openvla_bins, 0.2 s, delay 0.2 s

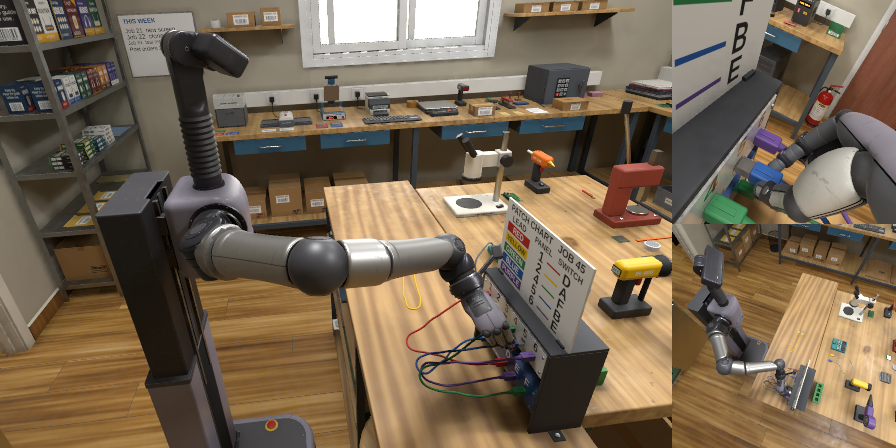R 321 221 765, 53 76 38, 5 42 -90, 3, tips 14 28 104, 14 50 106, 6 38 52, -9 36 47. Base. Camera 737, -4 -88 -47

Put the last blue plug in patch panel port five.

131 127 129 128 128 128 0 130 131 128 128 126 127 128 128 128 128 128 128 128 128 128
